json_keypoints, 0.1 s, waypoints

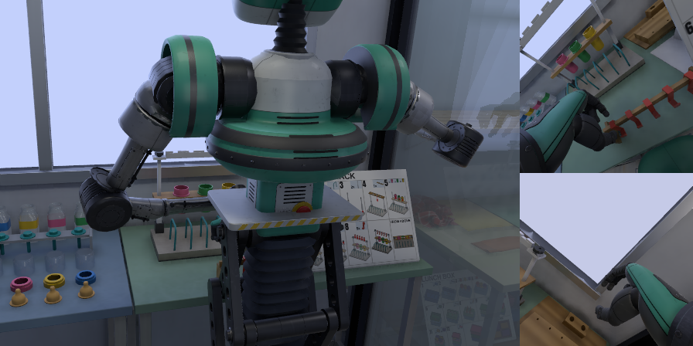R 510 -335 356, 40 7 -91, 90 16 41, 38, tips 15 20 124, 24 73 126, 7 73 125, -9 40 66, -21 39 60. L 254 21 86, 0 0 -100, -100 -1 0, 18, tips 15 -23 125, 15 -69 126, 6 -43 74, -10 -40 66, -22 -39 59. Base. Camera -945 391 724, 89 -33 -31, -32 -94 6
{"right": {"points": [461.7, -343.8, 466.0, 483.5, -339.7, 344.5, 535.8, -330.4, 368.1], "thumb": [14.5, 20.2, 124.1], "index": [23.6, 73.3, 125.9], "middle": [6.7, 73.4, 125.4], "ring": [-9.5, 40.0, 65.9], "little": [-21.0, 39.3, 59.5]}, "left": {"points": [253.4, 21.8, 206.0, 234.8, 21.3, 85.9, 272.9, 21.5, 86.0], "thumb": [15.4, -23.4, 124.5], "index": [15.4, -69.5, 125.6], "middle": [6.3, -43.4, 74.1], "ring": [-9.6, -40.2, 65.7], "little": [-21.6, -38.9, 59.5]}, "base": [0.0, 0.0, 0.000]}

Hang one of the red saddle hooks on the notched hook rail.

{"right": {"points": [461.9, -343.2, 465.9, 483.0, -339.2, 344.3, 536.0, -329.9, 368.0], "thumb": [14.7, 20.2, 124.1], "middle": [6.6, 74.0, 125.4], "ring": [-9.5, 39.9, 65.9], "little": [-21.5, 39.3, 58.6]}, "left": {"points": [256.2, 24.8, 182.1, 238.5, 26.3, 61.9, 276.2, 25.6, 62.3], "thumb": [15.4, -24.4, 124.5], "index": [15.3, -69.8, 125.7], "middle": [5.9, -43.5, 73.4], "ring": [-9.7, -40.4, 65.5], "little": [-21.0, -39.0, 59.2]}, "base": [0.0, 0.4, 0.000]}
